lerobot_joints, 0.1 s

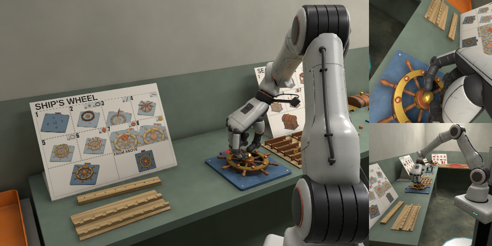R joints 69 29 93 5 88 -153, 330 -446 47, -6 -7 -100, 71 70 -9, 1, tips 10 49 155, 38 79 156, 9 63 99, -14 59 88, -31 58 79. Torso joints 508. Base. Camera 81 583 603, 39 -84 -38, -91 -42 -1
{"j1.pos": 69.1, "j2.pos": 29.4, "j3.pos": 93.2, "j4.pos": 4.9, "j5.pos": 87.6, "j6.pos": -152.8, "grip.pos": 1, "thumb_x.pos": 9.5, "thumb_y.pos": 48.7, "thumb_z.pos": 155.5, "index_x.pos": 37.9, "index_y.pos": 78.7, "index_z.pos": 155.6, "middle_x.pos": 8.8, "middle_y.pos": 62.9, "middle_z.pos": 98.5, "ring_x.pos": -14.0, "ring_y.pos": 59.3, "ring_z.pos": 88.2, "little_x.pos": -30.7, "little_y.pos": 57.7, "little_z.pos": 79.4, "t1.pos": 508.2, "forward.pos": 0.0, "left.pos": 0.0, "turn_left.pos": 0.0}

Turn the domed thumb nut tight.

{"j1.pos": 69.1, "j2.pos": 29.4, "j3.pos": 93.3, "j4.pos": 4.9, "j5.pos": 87.6, "j6.pos": -152.8, "grip.pos": 0, "thumb_x.pos": 16.2, "thumb_y.pos": 55.2, "thumb_z.pos": 154.3, "index_x.pos": 33.9, "index_y.pos": 73.7, "index_z.pos": 153.6, "middle_x.pos": 8.8, "middle_y.pos": 62.9, "middle_z.pos": 97.8, "ring_x.pos": -14.1, "ring_y.pos": 59.2, "ring_z.pos": 87.4, "little_x.pos": -30.2, "little_y.pos": 57.7, "little_z.pos": 79.4, "t1.pos": 508.2, "forward.pos": 0.1, "left.pos": 0.0, "turn_left.pos": 0.0}
